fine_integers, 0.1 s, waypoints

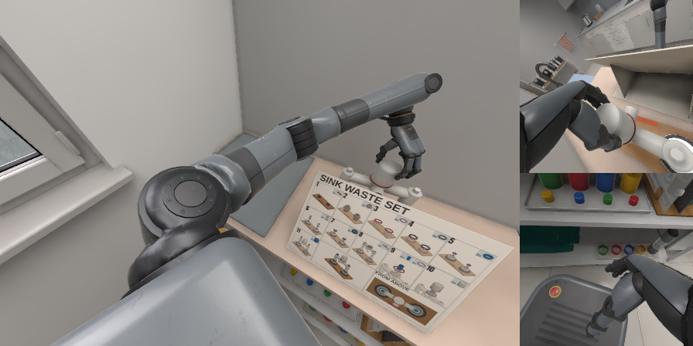R 190 -65 478, -37 37 -85, 90 -9 -43, 96, tips 17 -13 122, 29 106 123, 6 107 125, -18 107 121. L 679 145 1074, 1 0 -100, 20 98 1, 62, tips 17 -7 124, 27 -85 125, 6 -87 125, -14 -43 56. Base. Head 54 46. Camera 97 65 1466, 41 56 -72, 81 -59 0
19013,-6478,47801,-19842,-16642,603,9600,1690,-1274,12193,2907,10604,12346,560,10707,12459,-1798,10689,12105,67871,14461,107450,3208,31118,79,6247,1688,-690,12383,2705,-8517,12483,560,-8656,12478,-1356,-4283,5625,0,0,0,9430,7998

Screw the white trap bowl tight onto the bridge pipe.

19049,-6498,47862,-19846,-16650,597,9600,1682,-1266,12195,2905,10594,12350,560,10697,12462,-1797,10676,12109,67913,14456,107376,2588,31248,11,6244,1696,-671,12386,2703,-8601,12484,560,-8737,12467,-1330,-4166,5723,9,0,-10,9404,7990
